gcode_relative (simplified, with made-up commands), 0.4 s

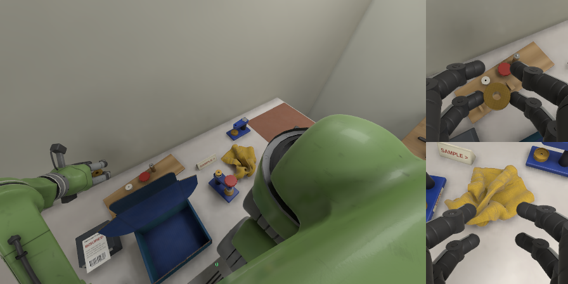R 260 -557 1059, 67 21 -71, 29 -96 0, 40, tips 18 -28 146, 18 28 147, -18 28 147, -18 -28 147. L 527 58 1204, 60 -37 -71, -53 -85 0, 24, tips 18 20 147, 18 -20 146, -18 -21 147, -18 21 147. Base. Head -40 50. Camera 90 -51 1659, 49 -41 -77, -64 -77 0

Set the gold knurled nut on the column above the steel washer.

T1 G91 G1 X0.0 Y0.1 Z0.1 A0.0 B0.0 C0.0 S40.0
T2 G91 G1 X0.0 Y0.1 Z0.0 A0.0 B0.0 C0.0 S24.8
T2 M100 (ring) 0.0 -1.0 -0.2
M100 (base) -0.1 -9.6 -0.1
